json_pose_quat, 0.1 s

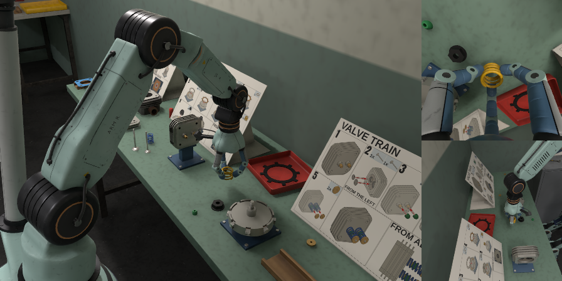R 470 137 75, 0 0 -100, 96 28 0, 30, tips 0 -23 146, 20 12 146, -20 11 146. Base. Camera -111 -691 769, 46 73 -50, 85 -53 1
{"arm": {"position": [0.470, 0.137, 0.075], "rotation": [0.001, -0.602, -0.799, -0.001], "gripper": 0.030, "thumb": [0.000, -0.023, 0.146], "index": [0.020, 0.012, 0.146], "middle": [-0.020, 0.011, 0.146]}, "base": [0.000, 0.000, 0.000]}

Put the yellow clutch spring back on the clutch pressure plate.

{"arm": {"position": [0.467, 0.130, 0.113], "rotation": [0.001, -0.569, -0.822, -0.001], "gripper": 0.015, "thumb": [0.000, -0.010, 0.140], "index": [0.003, 0.002, 0.137], "middle": [-0.002, 0.001, 0.137]}}
